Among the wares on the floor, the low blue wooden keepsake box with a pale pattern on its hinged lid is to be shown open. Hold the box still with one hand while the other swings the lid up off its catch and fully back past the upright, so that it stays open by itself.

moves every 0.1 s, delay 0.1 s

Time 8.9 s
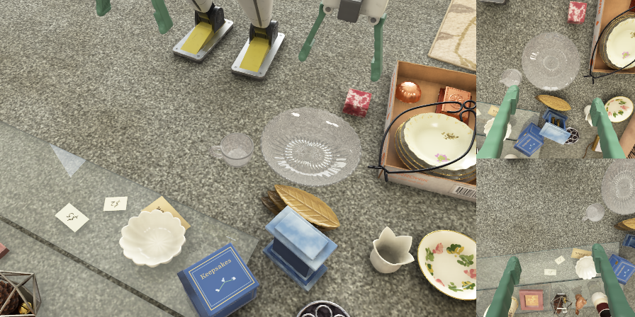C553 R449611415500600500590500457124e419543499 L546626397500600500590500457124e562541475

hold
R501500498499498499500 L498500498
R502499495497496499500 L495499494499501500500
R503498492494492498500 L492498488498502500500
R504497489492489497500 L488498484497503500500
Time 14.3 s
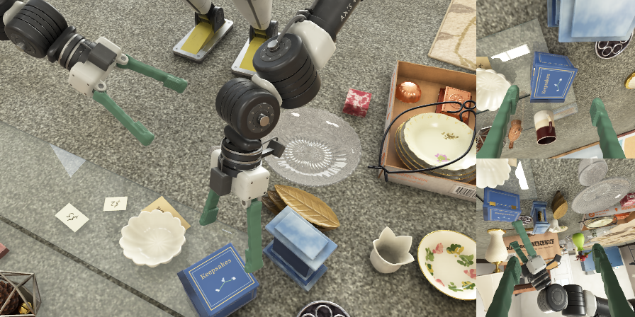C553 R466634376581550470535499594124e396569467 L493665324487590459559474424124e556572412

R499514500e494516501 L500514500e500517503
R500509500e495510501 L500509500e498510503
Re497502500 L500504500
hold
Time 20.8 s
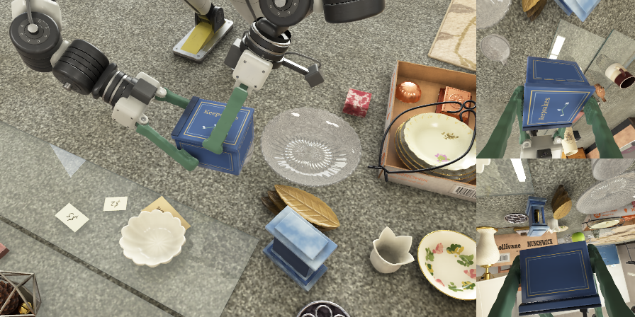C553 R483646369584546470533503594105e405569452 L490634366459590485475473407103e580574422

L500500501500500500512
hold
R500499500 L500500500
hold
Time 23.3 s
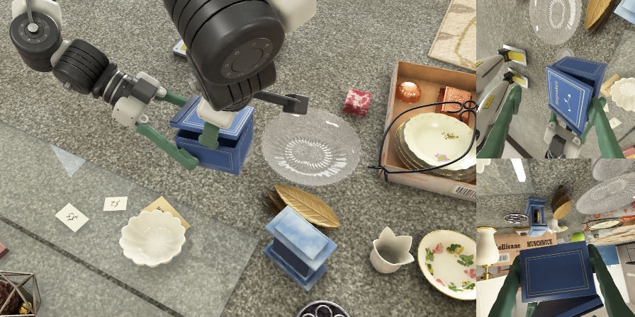C553 R483646369584546470532503595105e405569452 L492622368494582558458550425116e552525354

L502486513494498502460e527484500
L502488513493498503460e526484501
L501491512492497504500e526487503
L501493512491497504460e525493506
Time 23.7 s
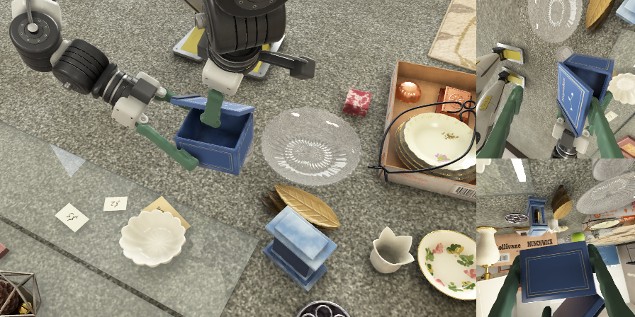C553 R483646369584546470533503595105e405569452 L492615373490586550458542420111e564518354

L501496512491497503460e522497507
L501497512491496503460
L500498510492497503460
L500499508493498503471
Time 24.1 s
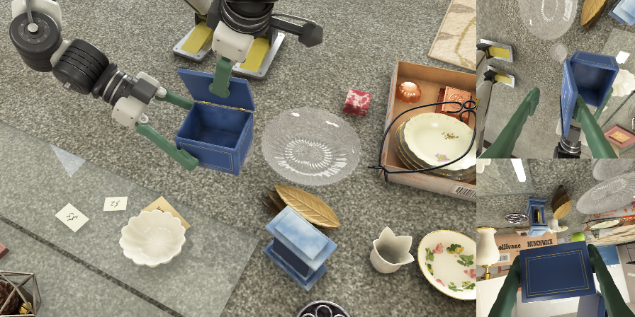C553 R483646369584546470533503594105e405569452 L493613380483592535461526412049e574516357

R500500500 L500500507493498503500
L501501507494498503500
L502501509495498502500
L503501510496498501500
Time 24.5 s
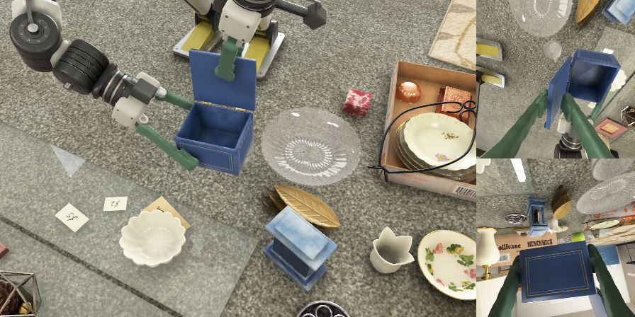C553 R483646369584546470533503594105e405569452 L493612383478594524463515408020e580516359

L503501508
L501501504
hold
L500500501
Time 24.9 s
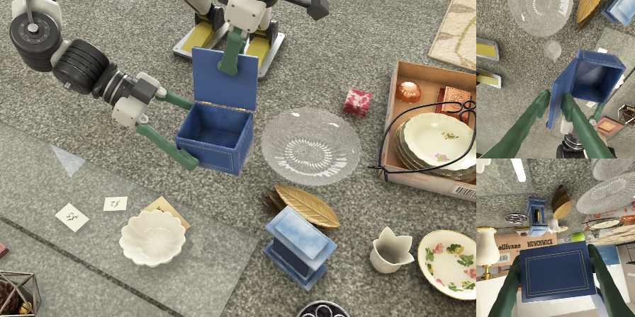C553 R483646369584546470533503594105e405569452 L494613386476595520464511407020e581517361

hold
hold
L500487502500500500512
L500475503500501500500
L502474498498506500500
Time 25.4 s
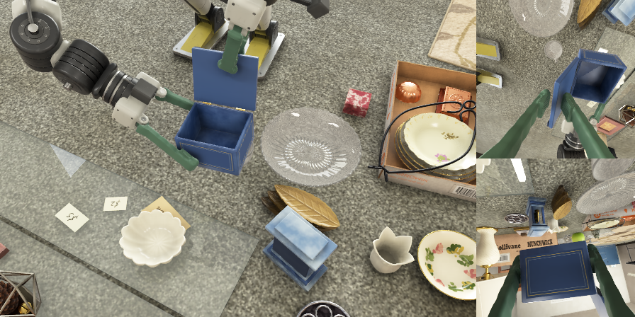C553 R483646369584546470533503594105e405569452 L495612387477595521464511407020e582516360

L503479493496511500500e498484494
L503487488494514500500e496487494
L503496485493516500500e495491495
L504500483493517500500e496495497
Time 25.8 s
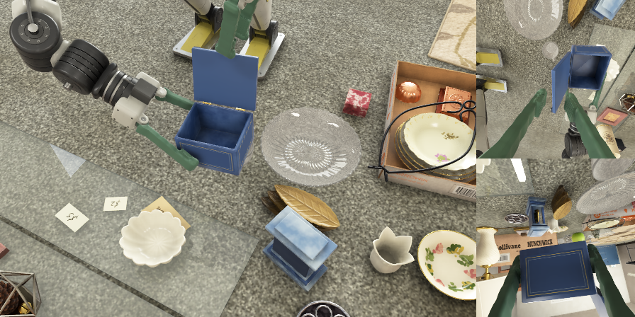C553 R483646369584546470533503594105e405569452 L495601384479596518451505413032e581510358

L504500483493516500500
L503499484493516500500
L504499484493517500500
L504500483493517500500
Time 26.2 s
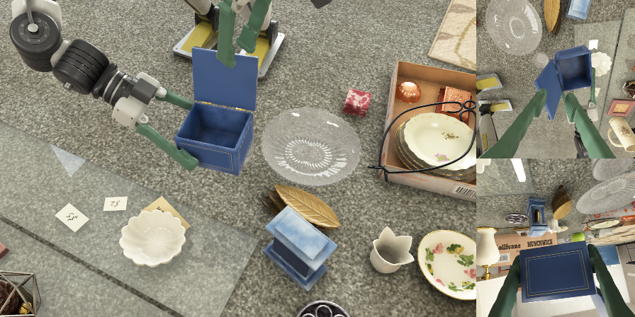C553 R483646369584546470533503594105e405569452 L497601377482598512431496428032e580508357

L503500483492516500500
L503500484492516500500
L504501484493516500500
L504504486493516500500
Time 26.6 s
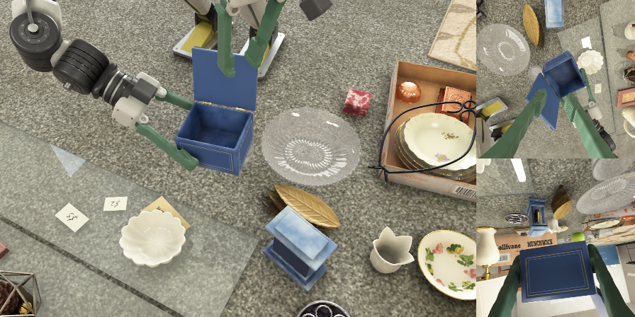C553 R483646369584546470533503594105e405569452 L498601369484599506415489449032e580507357

L503506488492516500500
L502509490492516500500e502499500
L502512491493516501500e503501502
L502516493493516501500
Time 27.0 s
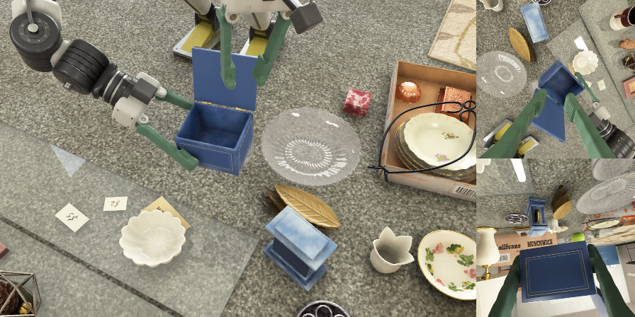C553 R483646369584546470533503594105e405569452 L500603364485599500406485470032e580507357

L502519495493516500500
L501521496492517500500
L501523497492517501500
L501525498493516501500
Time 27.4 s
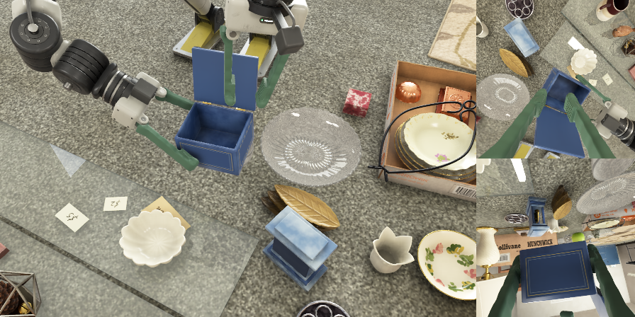C553 R483646369584546470533503594105e405569452 L500612361483598492401483500032e582511359

L501525499493516501500
L500525499492516501500
L500525499493515501500
L498528500495510500500e500514505
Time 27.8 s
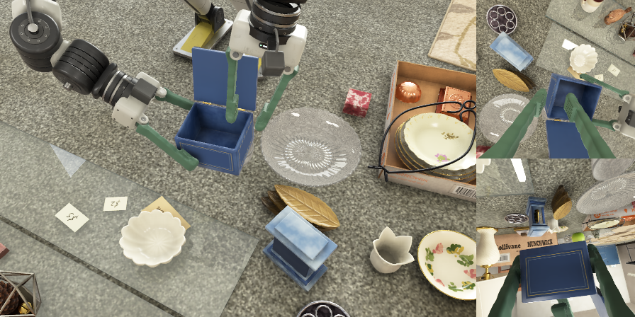C553 R483646369584546470533503594105e405569452 L501622360480597487404483523032e584517362

L497531500497504500500e494514502
L496528501
L497522501500501501500
L498511501
